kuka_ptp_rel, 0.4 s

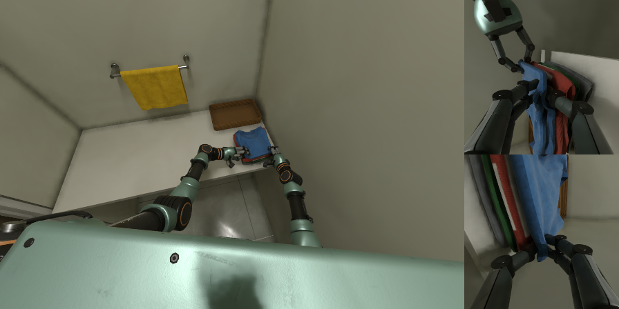R joints 0 -3 80 35 -20 -43, 615 -165 89, 88 22 -42, 41 10 91, 1, tips 0 -9 146, 12 10 147, -12 9 147. L joints 21 -8 52 64 -60 -96, 583 -33 89, 33 -85 -41, -15 38 -91, 3, tips 0 10 146, 12 -10 148, -12 -9 148. Torso joints 842. Base. Head 5 57. Camera 123 6 790, 54 5 -84, 9 -100 0

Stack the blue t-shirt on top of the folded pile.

R: PTP_REL {A1 -0.23, A2 -0.24, A3 1.20, A4 -2.35, A5 -0.75, A6 1.74}
R: GRIP(23.8)
R: SET_thumb({thumb_x 0.0, thumb_y -45.9, thumb_z 19.9})
R: SET_index({index_x 0.0, index_y 37.3, index_z 13.0})
R: SET_middle({middle_x 0.0, middle_y 39.0, middle_z 13.0})
L: PTP_REL {A1 -0.42, A2 -0.16, A3 1.50, A4 -0.73, A5 -0.43, A6 1.15}
L: GRIP(23.9)
L: SET_thumb({thumb_x 0.0, thumb_y 44.9, thumb_z 19.9})
L: SET_index({index_x 0.0, index_y -39.6, index_z 13.6})
L: SET_middle({middle_x 0.0, middle_y -39.7, middle_z 12.8})
